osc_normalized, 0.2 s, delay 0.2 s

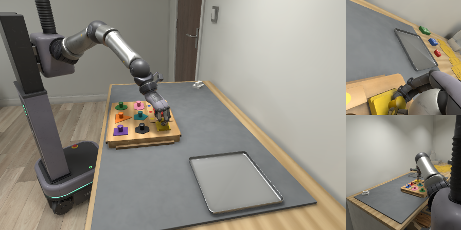R 175 -781 865, 9 1 -100, -4 -100 -2, 10, tips 13 27 104, 20 50 105, 5 50 105, -9 35 50. Base. Camera -240 -1283 1250, 60 64 -48, 74 -67 3

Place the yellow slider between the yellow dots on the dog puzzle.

[0.001, 0.002, -0.001, 0.005, 0.005, 0.001, 1.00, 0.007, -0.009, 0.001, 0.003, 0.007, 0.001, 0.001, 0.006, 0.003, 0.000, 0.000, 0.000, 0.000, 0.000, 0.000]
